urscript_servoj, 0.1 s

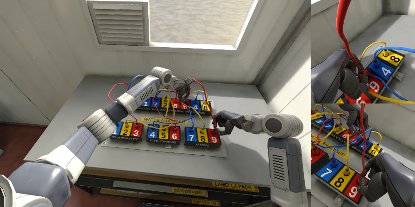R joints 65 29 -55 110 49 -88 6, 459 -217 874, -5 34 -94, 99 17 0, 0, tips 18 36 107, 19 54 108, 6 43 74, -10 40 66, -22 39 59. L joints -1 64 -52 49 57 -55 13, 639 -105 867, -13 -32 -94, -88 47 -4, 2, tips 19 -34 107, 18 -57 109, 7 -45 63, -10 -43 56, -22 -42 51. Torso joints 526. Base. Camera 113 6 1386, 68 6 -73, 9 -100 0
servoj([1.1426, 0.5125, -0.9527, 1.9276, 0.8608, -1.5285, 0.1022]) # right
rq_move(255) # right
set_thumb([0.018, 0.036, 0.107]) # right
set_index([0.019, 0.054, 0.108]) # right
set_middle([0.006, 0.043, 0.074]) # right
set_ring([-0.010, 0.040, 0.066]) # right
set_little([-0.022, 0.039, 0.059]) # right
servoj([-0.0225, 1.1131, -0.9011, 0.8466, 0.9959, -0.9585, 0.2224]) # left
rq_move(250) # left
set_thumb([0.019, -0.034, 0.107]) # left
set_index([0.018, -0.057, 0.109]) # left
set_middle([0.007, -0.045, 0.063]) # left
set_ring([-0.010, -0.043, 0.056]) # left
set_little([-0.022, -0.042, 0.051]) # left
set_torso([0.526])
set_base([0.000, 0.000, 0.0000])

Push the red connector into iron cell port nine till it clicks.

set_thumb([0.018, 0.039, 0.107]) # right
set_index([0.019, 0.054, 0.107]) # right
set_middle([0.006, 0.044, 0.073]) # right
set_little([-0.021, 0.039, 0.058]) # right
rq_move(255) # left
set_thumb([0.022, -0.061, 0.087]) # left
set_index([0.026, -0.030, 0.087]) # left
set_little([-0.021, -0.041, 0.051]) # left
set_base([0.000, 0.000, -0.0001])
